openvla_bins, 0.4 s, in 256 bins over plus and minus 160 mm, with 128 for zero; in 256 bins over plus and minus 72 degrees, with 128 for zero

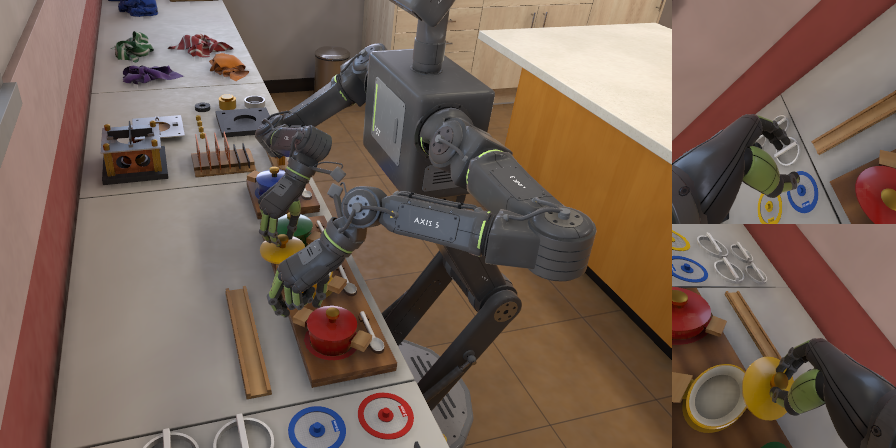R -121 29 1350, -3 82 57, -73 37 -58, 20, tips 18 30 124, 24 65 125, 6 64 125, -10 43 56, -22 41 51. L -63 141 1049, -4 83 56, 95 -14 27, 42, tips 15 -18 124, 24 -75 125, 6 -76 125, -10 -40 66, -21 -39 60. Base. Camera 936, 4 -83 -56

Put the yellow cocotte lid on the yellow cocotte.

150 123 118 128 124 125 12 127 128 129 128 129 129 128 128 128 128 128 128 128 128 128 128 128 128 128 128 128 113 128 128 128 128 128 128 128 128 128 128 128 128 128 128 128 128 128 128
